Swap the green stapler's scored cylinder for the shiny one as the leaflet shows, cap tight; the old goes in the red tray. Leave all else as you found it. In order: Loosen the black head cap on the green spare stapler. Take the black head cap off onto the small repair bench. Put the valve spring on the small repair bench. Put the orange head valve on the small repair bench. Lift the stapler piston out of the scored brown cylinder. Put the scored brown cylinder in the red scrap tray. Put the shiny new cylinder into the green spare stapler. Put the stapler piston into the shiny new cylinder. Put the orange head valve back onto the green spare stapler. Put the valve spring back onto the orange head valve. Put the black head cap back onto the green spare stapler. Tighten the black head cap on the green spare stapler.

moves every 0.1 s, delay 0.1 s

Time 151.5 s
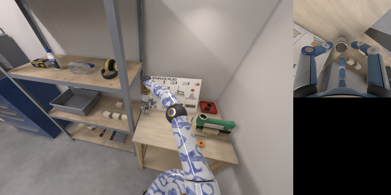C542 R498660398500600500400500502054t500465647i530517647m469518646e532596325 E518542

R500514503
R500513501t500501500i499500500m502499500
R501512500t500504499i495497499m504497499
R500511500t500502500i498499500m501499500
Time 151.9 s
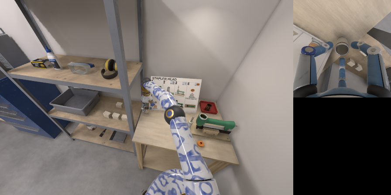C542 R498666399500600500400500502053t500465647i530517647m470517646e532600325 E518542

R500507500t500507500i494496500m505497500
Rt500511500i491495500m509495500
Rm510495500
Rt500505500i495497500m504498500
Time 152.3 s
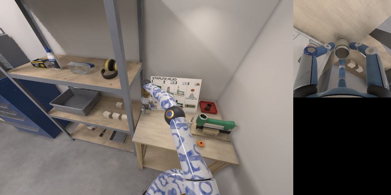C542 R498669399500600500400500502041t500472647i524514647m474515646e532600325 E518542

Rt500503499i495497498m503498499
Rt500509496i487492494m511493495
Rt500515493i480488489m519489490
R500498500t500517492i479487488m520489489
